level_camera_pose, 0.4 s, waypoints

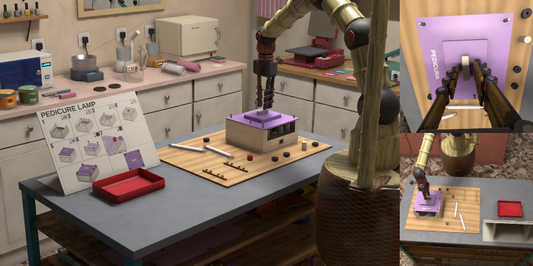R 263 665 2399, 0 100 1, 67 1 -74, 30. Base. Camera 844, 0 31 95, 100 0 0
R566666850500600501567501426030 B500500500

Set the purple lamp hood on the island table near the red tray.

R565673849500600501568501427000
